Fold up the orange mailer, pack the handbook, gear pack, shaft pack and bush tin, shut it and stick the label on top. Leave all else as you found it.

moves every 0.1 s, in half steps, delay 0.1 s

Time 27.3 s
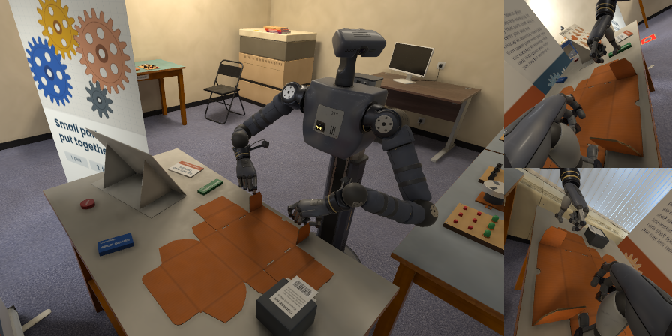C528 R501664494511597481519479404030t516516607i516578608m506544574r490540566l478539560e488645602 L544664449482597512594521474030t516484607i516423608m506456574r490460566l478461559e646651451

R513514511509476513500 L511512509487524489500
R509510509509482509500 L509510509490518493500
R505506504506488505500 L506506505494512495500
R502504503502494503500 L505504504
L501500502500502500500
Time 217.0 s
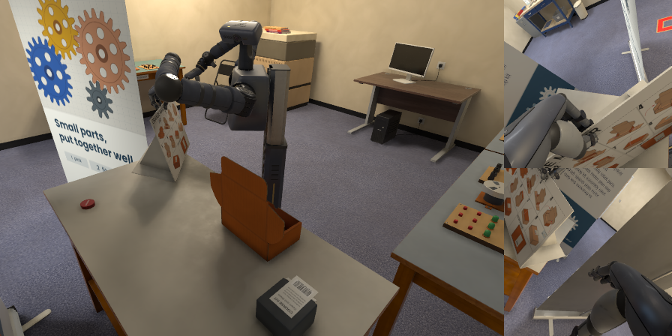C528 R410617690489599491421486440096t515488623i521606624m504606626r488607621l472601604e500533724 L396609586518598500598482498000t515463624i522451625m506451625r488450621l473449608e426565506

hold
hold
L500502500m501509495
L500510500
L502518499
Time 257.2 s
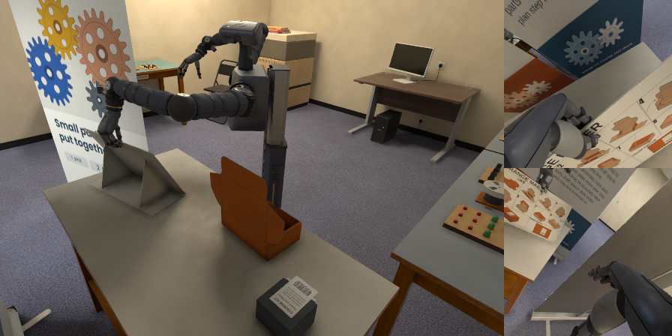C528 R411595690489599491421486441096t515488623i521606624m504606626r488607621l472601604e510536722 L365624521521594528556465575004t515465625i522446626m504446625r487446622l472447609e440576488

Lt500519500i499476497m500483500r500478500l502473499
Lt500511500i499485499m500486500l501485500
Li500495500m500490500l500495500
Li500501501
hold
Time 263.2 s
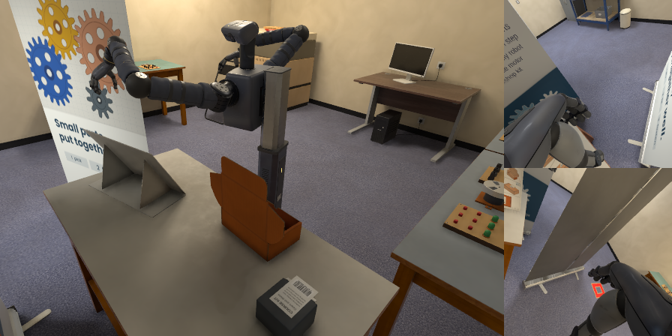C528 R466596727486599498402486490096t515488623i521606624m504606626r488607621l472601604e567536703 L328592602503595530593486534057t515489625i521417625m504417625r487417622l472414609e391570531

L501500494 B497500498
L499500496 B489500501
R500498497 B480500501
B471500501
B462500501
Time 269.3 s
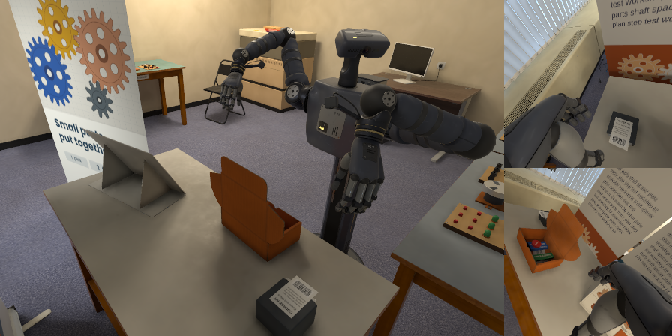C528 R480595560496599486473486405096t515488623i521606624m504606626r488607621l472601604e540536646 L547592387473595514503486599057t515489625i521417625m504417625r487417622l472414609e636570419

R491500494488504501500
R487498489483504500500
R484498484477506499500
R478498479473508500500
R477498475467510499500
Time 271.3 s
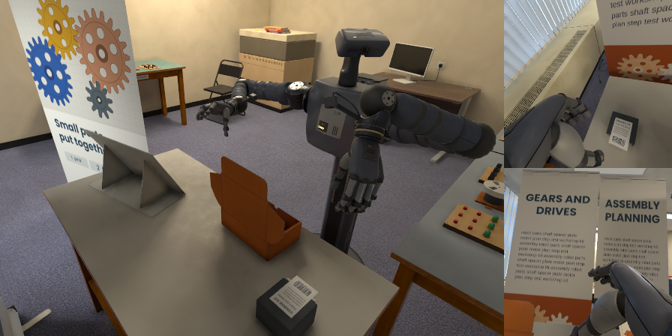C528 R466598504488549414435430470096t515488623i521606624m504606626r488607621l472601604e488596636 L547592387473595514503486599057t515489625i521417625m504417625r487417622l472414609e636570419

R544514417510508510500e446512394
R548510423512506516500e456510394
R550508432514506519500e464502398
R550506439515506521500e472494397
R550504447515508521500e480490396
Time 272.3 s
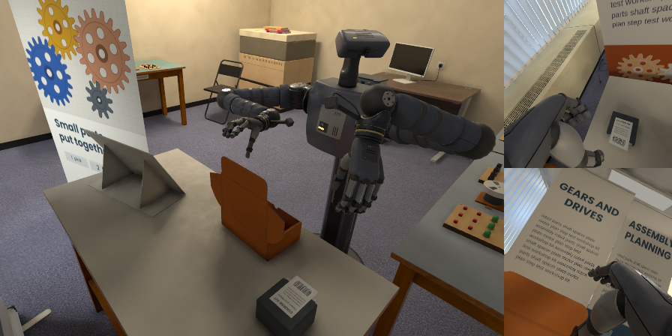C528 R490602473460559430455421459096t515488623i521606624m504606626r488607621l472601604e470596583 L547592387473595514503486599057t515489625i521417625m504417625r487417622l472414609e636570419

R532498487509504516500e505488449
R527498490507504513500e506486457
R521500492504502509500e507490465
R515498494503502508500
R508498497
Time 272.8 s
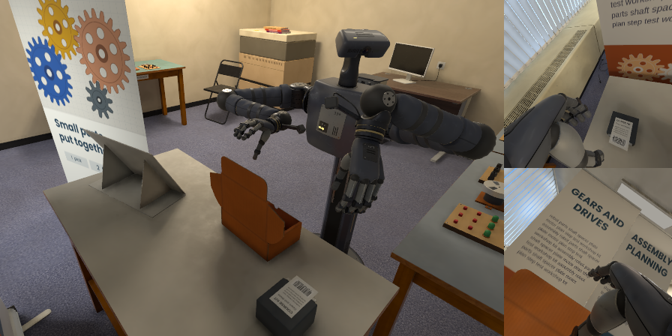C528 R497602470451558435463418455096t515488623i521606624m504606626r488607621l472601604e472593570 L547592387473595514503486599057t515489625i521417625m504417625r487417622l472414609e636570419

hold
hold
R501510487 L494512502496500505500
R502520469 L488528504493500510500
R500536446 L480552502486500518500
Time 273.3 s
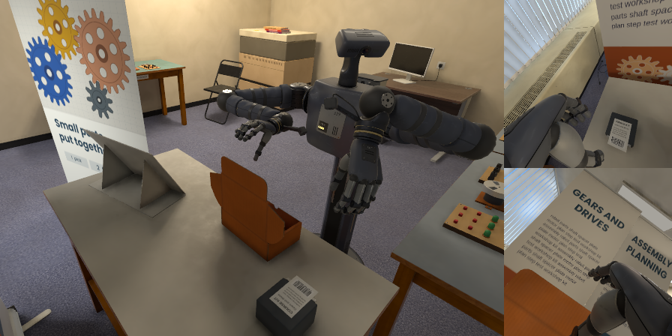C528 R498603468450557435465418455096t515488623i521606624m504606626r488607621l472601604e472593567 L546593387471595513503488599057t515489625i521417625m504417625r487417622l472414609e637571419

R500546431e515526452 L474570504483500524500
R496552434500498500500e517526456 L469582508479500530500
R496548446e516522464 L467586512478500531500
R495536469 L466588517476500532500
R493520487 L466590522476500532500
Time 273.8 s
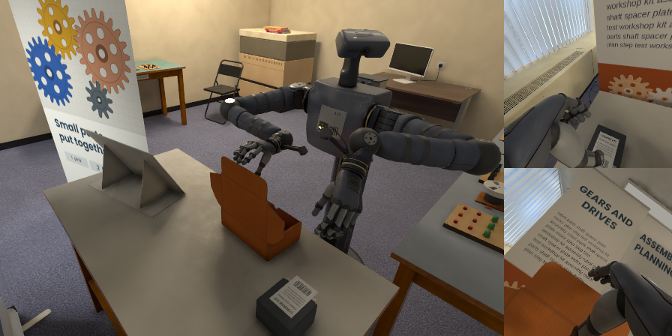C528 R497615452450557435465418455096t515488623i521606624m504606626r488607621l472601604e476600556 L538613388449586496504507600057t515489625i521417625m504417625r487417622l472414609e643581419

R495512496 L466590525476500532500
L465588527475498530500e480542492
R500500500 L466582532477498529500
L469574532478500528500
L475556528484500522500
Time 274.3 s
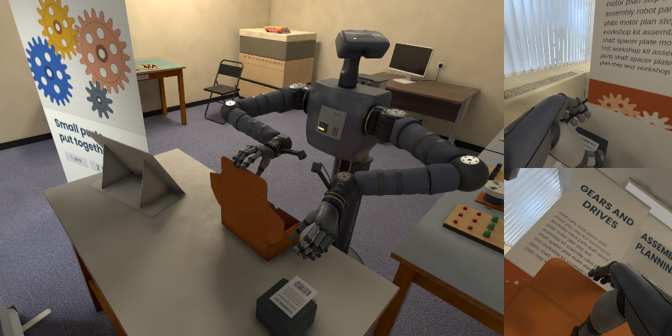C528 R496617451450557435465418455096t515488623i521606624m504606626r488607621l472601604e477602555 L528636395428566479498528596058t515489625i521417625m504417625r487417622l472414609e640593418

L484534519489500515500
L493514510
hold
hold
hold
hold
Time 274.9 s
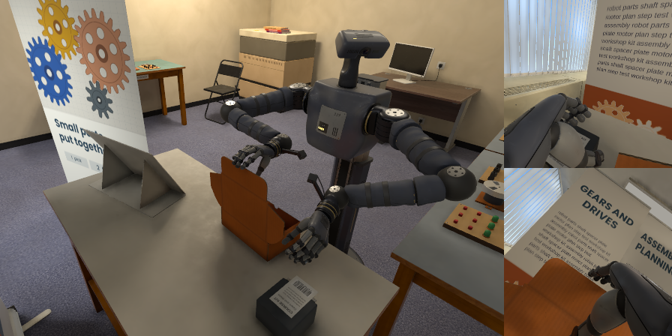C528 R496617451450557435465418455096t515488623i521606624m504606626r488607621l472601604e477602555 L525642399422558475496534594058t515489625i521417625m504417625r487417622l472414609e635600417

hold
L500498497
hold
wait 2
R501512502
R506524505
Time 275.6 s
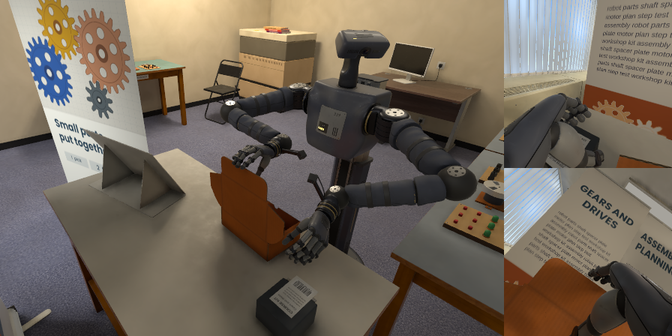C528 R496617451450557435465418455096t515488623i521606624m504606626r488607621l472601604e477602555 L525642398422558475496534594058t515489625i521417625m504417625r487417622l472414609e635600417

R515524514e503512500
R526520523e503506498
R531524527
R530530528i499495502l500502499
R529536526i500492503l500502499
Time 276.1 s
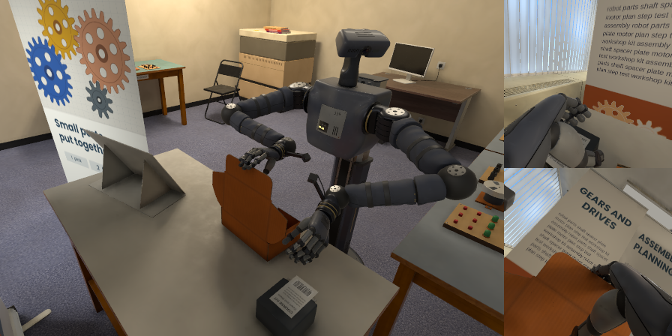C528 R501621455450556434465417456096t515488623i521612622m504606626r488607621l472602603e477605555 L525642398422558475496535594058t515489625i521417625m504417625r487417622l472414609e635600417

R525542524i500489505l499501499
R522550521i500485506
R518558519i499482507e508524497
R509568516i499479508r500497501 L496504495500500500500
R499562513i499481507l499500500
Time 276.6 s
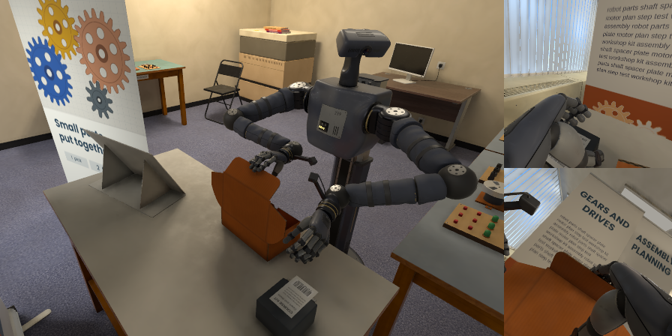C528 R510630463449555434466417456096t515488623i521610623m504607626r488607621l472603603e479611555 L525642399422558475496535594058t515489625i521417625m504417625r487417622l472414609e635600417

R497554512i499486504
R496550508i499491502r500501500
R490548500i498495501e506516501
R484548492i498498501e504512499
R478544484i498501500l500502499e504510499
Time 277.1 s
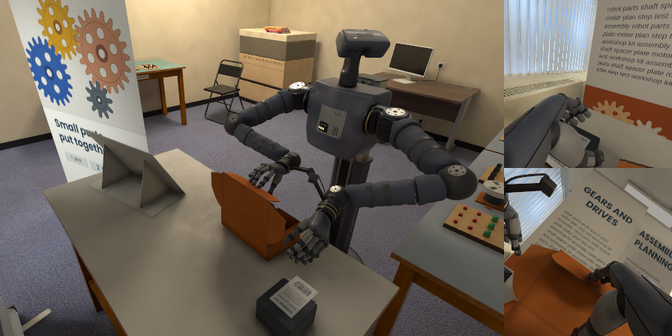C528 R509641464450556434466417455096t516488623i522597627m504607626r488607621l472602603e480617557 L525642398422557475496535594058t515489625i521417625m504417625r487417622l472414609e635600417

R474540481i498502500
R476532480i499501499m499497500
R479524481i499502500m499495501
R485514486i500504499m499494501
Ri500506498m500493501
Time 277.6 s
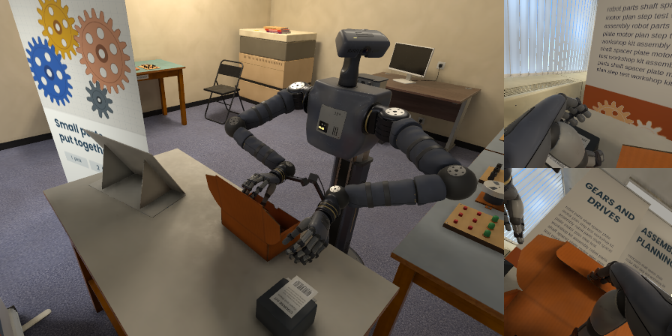C528 R504649460450556434466417455096t515488623i520599626m504610624r488607621l472604602e481620557 L525642398422557475496535594058t515489625i521417625m504417625r487417622l472414609e635600417

Ri501504499 L500500500
Ri501502499m500492501
Rt500508501i501497500m500491501r500495500l500497502
R502504506t500516502i501488501m500485501r500487500l500491505
R504504516t500515501r500488500
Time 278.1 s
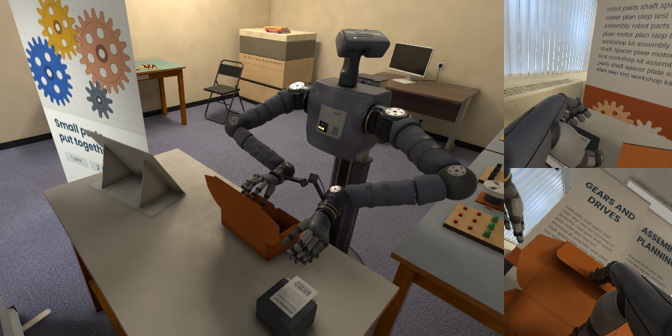C528 R503650459450557434465417455095t516492624i521599626m504605625r488604622l472603603e481620557 L525642398422557475496535594058t515489625i521417625m504417625r487417622l472414609e635600417

R512502533t499512500m500487501r500488500l500491504
R516502546t499509500i500494499m500488500r500488500l500491503e492500520
R516500557500502497500t500505500i500492500m500490500r500495500l500491502e492500523
R516496560501504494500t500503500i500497500m500495500r500495500
R508496563500506490500i500497500m500497500r500497500
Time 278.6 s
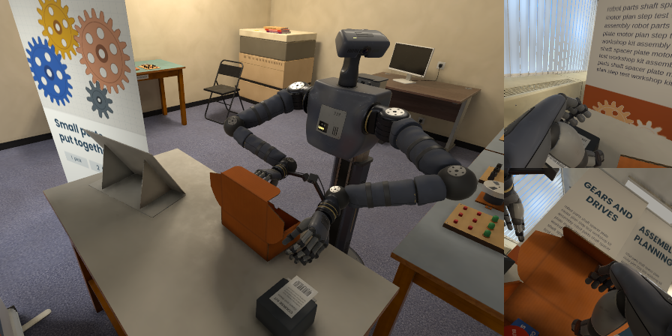C528 R507650471450558435464418455061t515509625i521586626m504585625r488587622l472587609e480620561 L525642398422558475496535594058t515489625i521417625m504417625r487417622l472414609e635600417

R498494566497508482500i500500499
R478492565497514475500t500508499i500496499m500497499e487500557
R461492562496516471500t500501500i499500500m500499500e485490565
R444492555493516470500t500499500i500499500e484484578
R430494550491518470500m500501500e486480587
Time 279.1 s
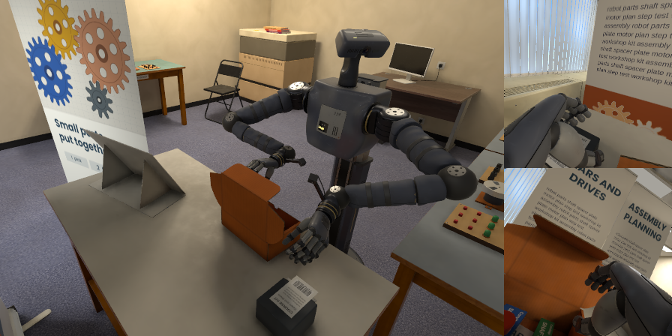C528 R502649488456566439443427462055t515513624i521584625m504583625r488584622l472586609e477621576 L525642398422557475496535594058t515489625i521417625m504417625r487417622l472414609e635600417

R416494544489518471500e490472589
R407494535487516472500e493464586
R400494525486516473500e497464578
R397494518484516474500e501468566
R395494509484516477500e502474548
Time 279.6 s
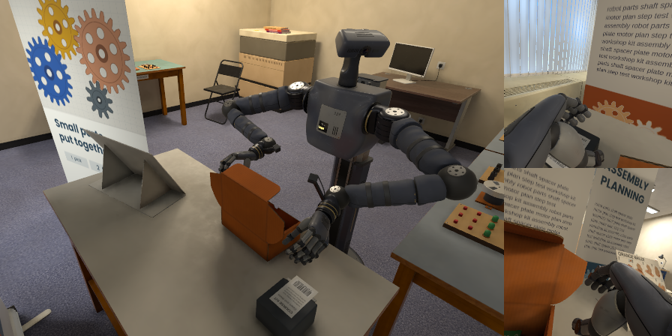C528 R478647497465569437421442480058t515511625i521583625m504583625r488584622l472586609e475613598 L525642398422558475496535594058t515489625i521417625m504417625r487417622l472414609e635600417

R396492499482516478500e502480530
R401490485480516480500e500488510
R408490475479516481500e497496492
R424488463477516482500e495504472
R441484456478514484500e494506460
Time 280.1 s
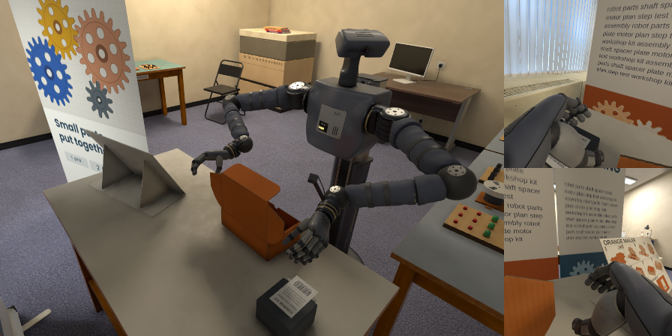C528 R452645494468563429410457502058t515511625i521583625m504583625r488584622l472586609e475609605 L525642398422558475496535594058t515489625i521417625m504417625r487417622l472414609e635600417

R465486459485510489500e494504460
R483490470491508494500
R494496485495504496500
R499498496497502500500
hold
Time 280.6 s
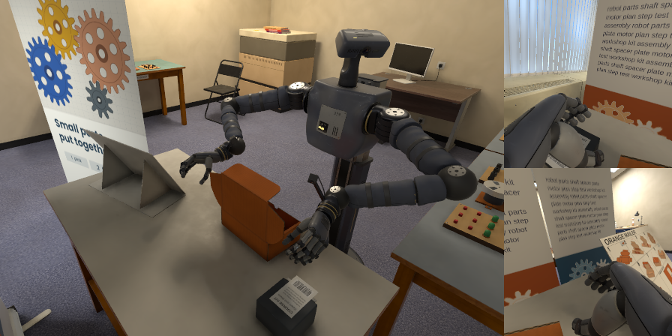C528 R445642486468558425407466513058t515511625i521583625m504583625r488584622l472586609e473610597 L525642398422558475496535594058t515489625i521417625m504417625r487417622l472414609e635600417

hold
R512500486 L488500514
R524500475 L479500525
R530500481 L483500532
R531500495 L495500531
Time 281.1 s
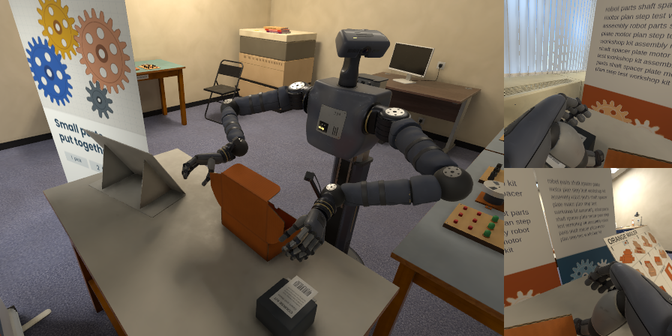C528 R448642483467557425407465514058t515511625i521583625m504583625r488584622l472586609e473611594 L522642402422558475496535594058t515489625i521417625m504417625r487417622l472414609e633601417

R535498504 L508498531
R537500508t503495500 L512498538t502504500
R541500505t505492500e500502497 L512500541t505508500
R544500503t507490500e500502493 L508500541t507510500
R546500499t508490500e499506486 L503502545t508511500
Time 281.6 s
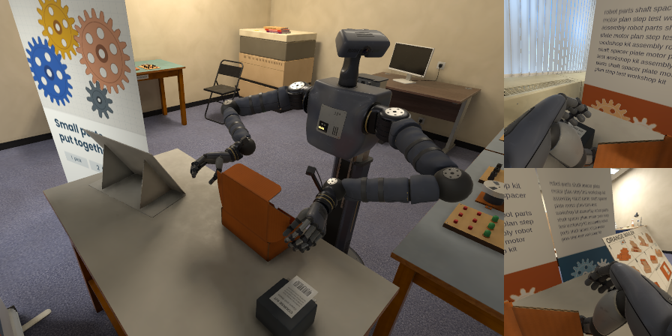C528 R456642485468558425407465513054t511515624i521583625m504583625r488584622l472586609e474612594 L525641410422558475496535594053t511485624i521417625m504417625r487417622l472414609e633602417

R545500497t507492500 L500500544t506509500e479504498
R543500494499500498500 L497500544500500500500e476502498
R539502492500496497500 L495500538503504500500
R533504494500486493500t502499500 L495504534507514500500t502502499
R525508494499478488500t501500500 L494508526512522499500t502501499
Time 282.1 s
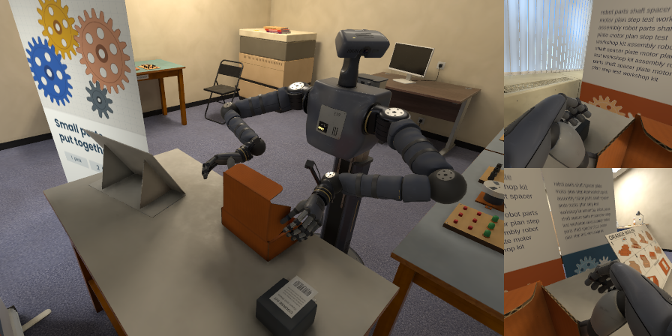C528 R467642484471558424406466510062t517507624i521583625m504583625r488584622l472586609e474614591 L525642420421558478499533594062t517493624i521417625m504417625r487417622l472414609e629603417

R516506491499474486500 L493506517514526499500t501500500
R511504487499472486500t500499500 L488502511514528499500
R508502484501470487500t500498500 L486500508513530498500t501501500
R507502483501470487500e497474520 L484500509513530498500t501501500
R506500484501472487500t501497500 L483500507512528499500
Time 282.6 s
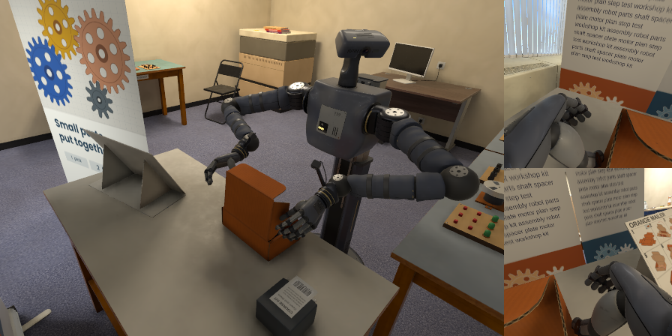C528 R471644481498560420403478486057t515511624i521583625m504583625r488584622l472586609e474611598 L522643425420560506523522595057t515489624i521417625m504417625r487417622l472414609e637600418

R506500484502472489500t501496500 L483502507512528499500e510484500
R506502484503470488500 L483502507512530496500e504480499
R504502482503470488500 L483500507512530496500t504504501e502482499
R506500481503470490500t503495500 L483500507509528496500e493480497
R507500483503470490500 L484502509509528496500
